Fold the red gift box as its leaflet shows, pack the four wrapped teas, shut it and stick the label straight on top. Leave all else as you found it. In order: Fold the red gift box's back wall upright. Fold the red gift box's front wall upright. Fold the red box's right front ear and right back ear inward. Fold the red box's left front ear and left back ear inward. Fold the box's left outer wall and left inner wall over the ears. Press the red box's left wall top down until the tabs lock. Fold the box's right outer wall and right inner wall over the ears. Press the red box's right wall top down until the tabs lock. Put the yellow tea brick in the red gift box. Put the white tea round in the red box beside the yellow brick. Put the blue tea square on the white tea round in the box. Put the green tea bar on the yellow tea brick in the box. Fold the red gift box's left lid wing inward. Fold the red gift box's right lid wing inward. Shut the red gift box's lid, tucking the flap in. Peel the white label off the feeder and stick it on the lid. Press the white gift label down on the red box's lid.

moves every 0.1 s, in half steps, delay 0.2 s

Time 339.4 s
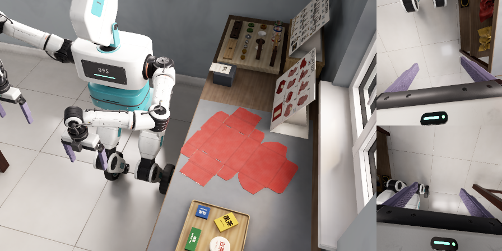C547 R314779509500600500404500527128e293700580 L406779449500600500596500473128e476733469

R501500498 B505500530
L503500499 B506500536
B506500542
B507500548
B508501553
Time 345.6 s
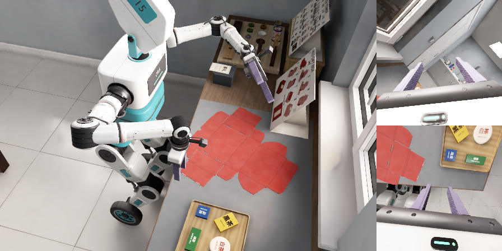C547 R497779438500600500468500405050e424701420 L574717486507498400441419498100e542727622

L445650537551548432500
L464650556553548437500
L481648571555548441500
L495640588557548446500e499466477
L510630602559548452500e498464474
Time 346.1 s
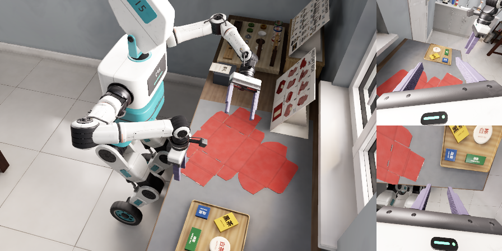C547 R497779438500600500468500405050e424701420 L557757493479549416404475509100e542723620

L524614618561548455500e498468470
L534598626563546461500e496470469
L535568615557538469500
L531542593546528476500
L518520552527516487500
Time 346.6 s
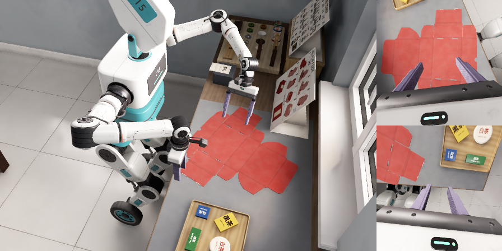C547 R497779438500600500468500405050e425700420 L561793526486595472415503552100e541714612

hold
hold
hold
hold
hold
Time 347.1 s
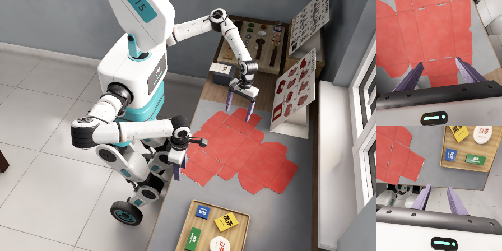C547 R497779438500600500468500405050e425700420 L565796536492599489421500561100e541712610

hold
L499502497
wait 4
R499500497500502500500
R497500492501504498500
R497500487502508496500
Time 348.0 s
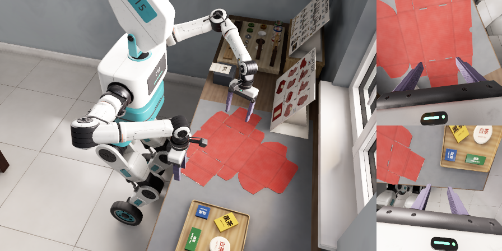C547 R497779438500600500468500405050e425700420 L565797535492599489420500561100e541712609

R496500482503512495500e479510498
R496500478503514495500e474512498
R495502475504516493500e471520494
R493506474506520492500e465526493
R493508474506520492500e470530493
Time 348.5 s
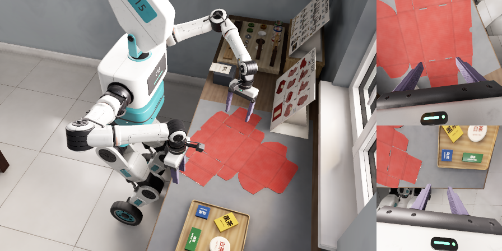C547 R496779434504600502460503408050e420703419 L565797535492599489420500561100e541713610

R495510475508520493500e466538492
R498514479511522492500e469544491
R502520483512522490500e471548492
R506522489514522489500
R511526497516520490500e482562491
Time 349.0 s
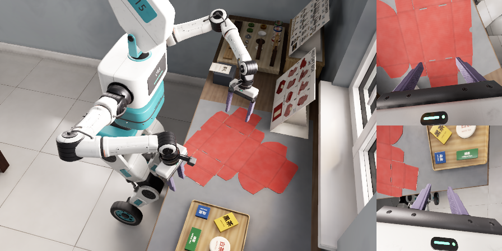C547 R495782427514599509442516420050e409716416 L565797535492599489420500561100e541713610

R518530505515516492500e494564490
R527532514515514492500e503564490
R533532524517512493500e514566491
R542532533519510494500e524566492 Le500502500
R546532542518506496500e536564492
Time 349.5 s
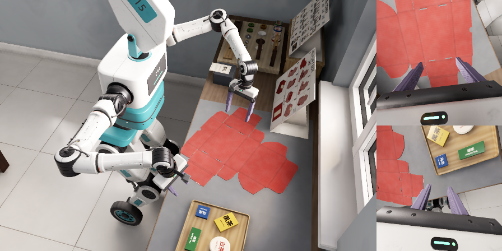C547 R499789427524595520433531433050e408730414 L565797535492599489420500561100e541713610

R554528553517502498500e548560493
R555528560515498501500e559550495
R557522563512496502500e569540497
R557516568509494505500e577528499
R554514570503492506500e582518502
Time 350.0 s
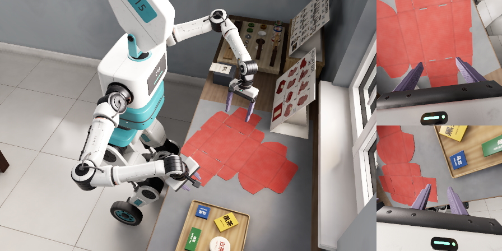C547 R512797440527590535431543442050e419747412 L565797535492599489420500561100e541713610

R550510569499490506500e587508506
R547508565495490506500e583498509
R544502559490490506500e579488512
R540500550488490505500e578478515
R535498541484490505500e572468517
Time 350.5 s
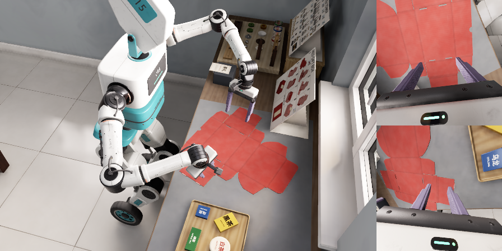C547 R527801459518590539433540438050e443752414 L565797535492599489420500561100e541713610

R533496533482490504500e569464520
R529492526480492503500e561458520
R525492517479494502500e553458520 Le498494499
R522490509479496501500e544460520
R521490504479498501500e537464519
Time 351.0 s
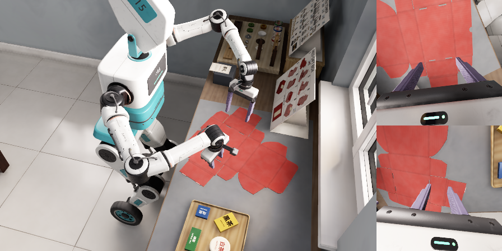C547 R536800470510596525438526426050e463743419 L565797535492599489420500561100e541713610

R518490500482498500500e533464519 Le499498502
R516490499485498499500e525464517
R512492495487500500500e518474514
R509492496489500499500e516480513
R506494497492500498500e508488506
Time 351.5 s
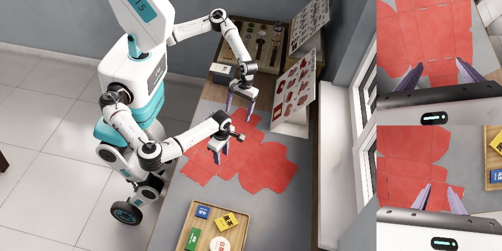C547 R542798471509599508440512421050e473733424 L565797535492599489420500561100e541712609

Re504492505
hold
hold
L500498500
hold
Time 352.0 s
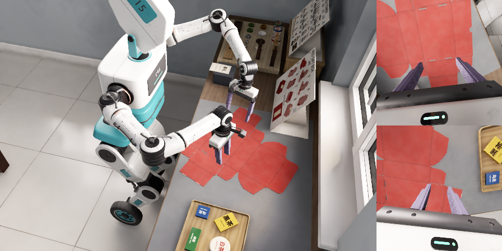C547 R543797470510599501440507421050e475729426 L565797535492599489421500561100e540712609

R501512498499498502500 L496510495
R505544494503492504500 L487542482
R510580489504486505500 L476576467
R513608484505482507500 L468604454
R512612486505480507500 L468610454
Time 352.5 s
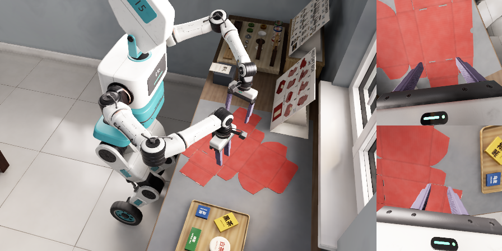C547 R543801470509600502442507419050e475731426 L563800534492599489420500561100e541714608

R506584492503488504500 L481588472499498502500e508540459
R502548496 L492558489e504526479
R500528500 L498536499498500499500
R502520501 L497530501
L496532503
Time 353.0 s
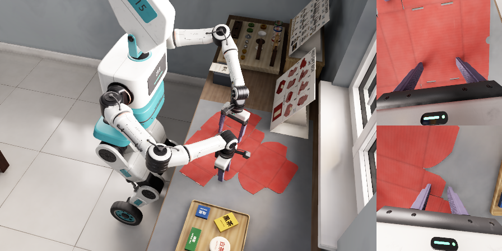C547 R546824467503600506451507413050e478743429 L557824525491599489420499560099e544725597

hold
hold
R512508508 L500526500
R519502515 L501522498
R522500518
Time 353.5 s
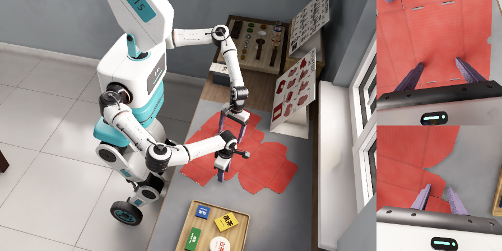C547 R546825467503600505451506413050e479743429 L557824524492599489420500560099e544725596

R514498512503500495500
R512494508496500482500
R511490510486502470500
R510486512485504468500
R510484512488508471500
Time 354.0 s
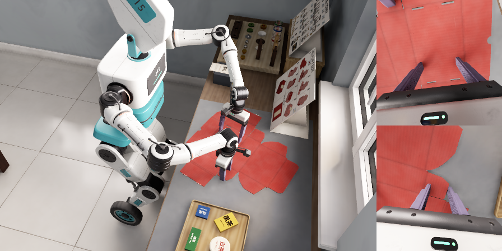C547 R548825468508600503451506413051e480743430 L558824524492599489420500560099e544725596

R516480513494524481500
R519476515501540494500
R522470518504530497500 L498522499
R512470511502510501500
R511470513506498505500
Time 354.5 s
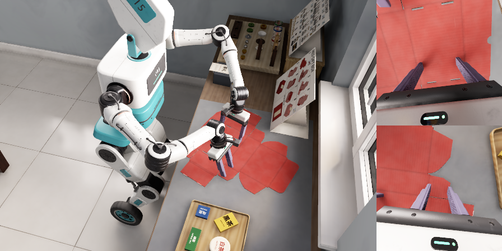C547 R551820471526596488437507423050e479740429 L558824524492599489420500559099e544725596

R515474515511494513500
R519490516517490520500
R520508513518486525500
R518520505510490528500
R513520497501494525460
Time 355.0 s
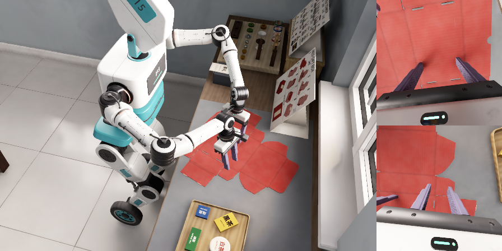C547 R555813475515599497437507423050e485739435 L558824524492599489420500559099e544725596

R508514497499496515460
R504506497500498504460
hold
R503502499498502499467
R503502499
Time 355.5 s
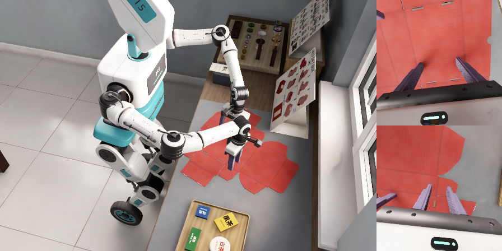C547 R557816475500600500440500420033e491740441 L558824524492599489420500559099e544725596

R503502499500500500500
hold
hold
hold
hold
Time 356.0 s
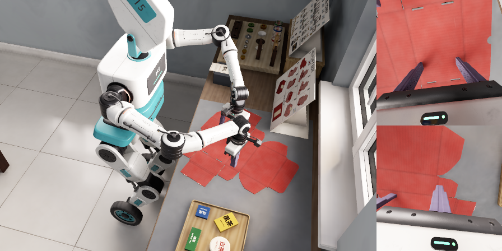C547 R557816475500600500440500420000e491740441 L558824524492599489420500559099e544725596

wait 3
R503504499
hold
R503504499
hold
hold
R485506485503492499540 L498524499
R470510471506484497540 L498528499
R459516461509480496540
R458522463509480496540
R473530475506488497540
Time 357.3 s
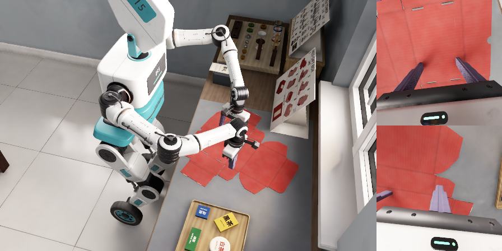C547 R554817472502600502444502417000e487741436 L558824524492599489420500559099e544725596

R491534491503496499531
R501530498
R503524499501500503500
R503514499
hold
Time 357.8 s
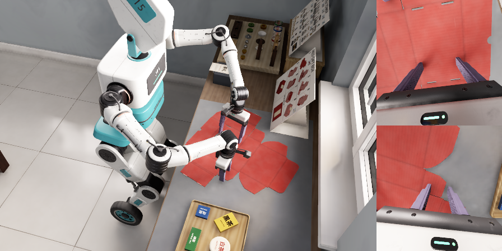C547 R547824467504600506453508412049e479745429 L558824524492599489420500559099e544725596

hold
R511506513
R519504524
R519502524
R515500515500500496500
